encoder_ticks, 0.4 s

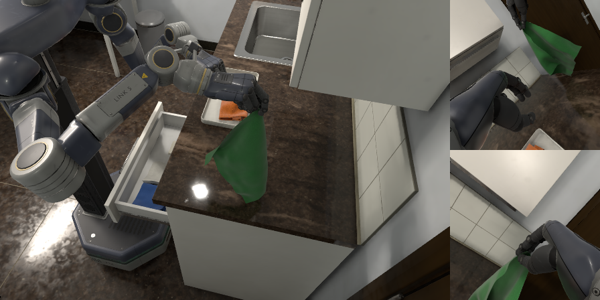R joints 40 104 -76 98 41 -64 68, 630 -117 1245, 59 3 -80, 80 5 60, 0, tips 15 42 124, 24 49 125, 6 53 124, -10 43 56, -22 41 51. L joints 42 21 -41 127 42 -71 -13, 475 99 1080, 47 -33 -82, -68 46 -57, 29, tips 15 -25 124, 24 -69 126, 6 -69 126, -10 -40 66, -21 -39 60. Torso joints 603. Base. Camera 658 -655 1761, -11 61 -79, 97 23 3
2503,3226,1187,3168,2510,1316,2820,0,15,42,124,24,49,125,6,53,124,-10,43,56,-22,41,51,2526,2290,1582,3496,2527,1235,1905,29,15,-25,124,24,-69,126,6,-69,126,-10,-40,66,-21,-39,60,603,0,0,2048

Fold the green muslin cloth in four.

2488,3227,1334,3163,2590,1207,2700,0,17,56,118,21,41,122,5,48,122,-11,43,56,-21,41,52,2526,2287,1581,3496,2526,1236,1903,29,15,-26,124,24,-69,126,6,-69,125,-10,-40,66,-21,-39,60,604,0,0,2048
